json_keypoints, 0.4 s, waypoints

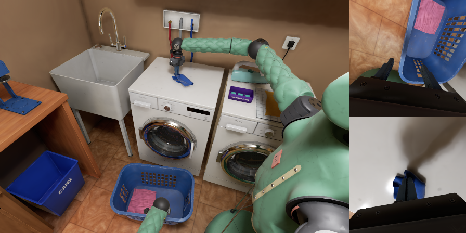R 785 -707 883, -1 1 -100, -42 -91 0, 2. L 544 61 389, 4 -19 -98, 27 -94 20, 71. Camera 365 422 1549, 26 -69 -68, -93 -38 3
{"right": {"points": [785.8, -708.0, 1003.3, 789.7, -697.4, 883.3, 780.4, -717.4, 883.3]}, "left": {"points": [539.1, 83.7, 507.1, 555.8, 17.6, 398.4, 531.6, 103.5, 380.5]}}

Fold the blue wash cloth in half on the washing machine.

{"right": {"points": [818.4, -734.6, 996.1, 822.4, -725.4, 876.1, 813.9, -743.5, 876.1]}, "left": {"points": [539.0, 84.1, 507.2, 555.8, 17.8, 398.6, 531.5, 103.6, 380.6]}}
